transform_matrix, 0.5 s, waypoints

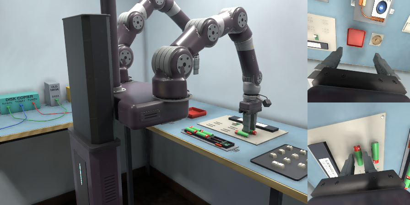R 502 -164 25, 1 0 -100, -100 -2 -1, 29. L 503 235 236, 0 0 -100, 0 100 0, 94. Base. Camera -461 -868 431, 54 81 -24, 83 -56 -3
right matrix: 0.022 -1.000 0.005 0.502 -1.000 -0.022 -0.003 -0.164 0.003 -0.005 -1.000 0.025; gripper: 0.029
left matrix: -1.000 0.000 -0.002 0.503 0.000 1.000 0.000 0.235 0.002 0.000 -1.000 0.236; gripper: 0.094
base: 0.000 0.000 0.000

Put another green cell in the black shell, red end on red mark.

right matrix: 0.023 -1.000 0.007 0.502 -1.000 -0.023 -0.003 -0.164 0.003 -0.007 -1.000 0.019; gripper: 0.014
left matrix: -1.000 0.000 -0.001 0.503 0.000 1.000 0.000 0.235 0.001 0.000 -1.000 0.236
